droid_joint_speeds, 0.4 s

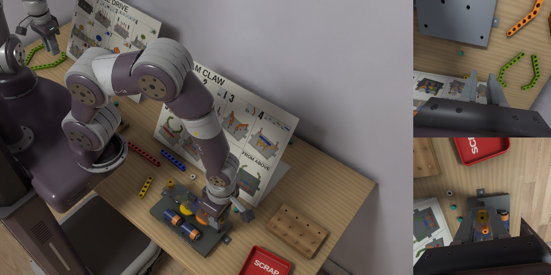R joints 70 17 37 107 -1 18 -163, 167 -487 98, 0 -1 -100, -100 -5 0, 33. L joints 39 8 36 114 0 22 -39, 287 371 137, 0 0 -100, -1 100 0, 23. Torso joints 648. Base. Camera -230 -769 1029, 49 40 -78, 64 -77 0

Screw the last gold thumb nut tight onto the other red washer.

[0.00, 0.00, 0.00, 0.00, -0.01, 0.00, 0.01, 0.99, 0.00, 0.00, 0.00, 0.00, 0.00, 0.00, 0.00, 0.75, 0.000, 0.000, 0.000, 0.000]
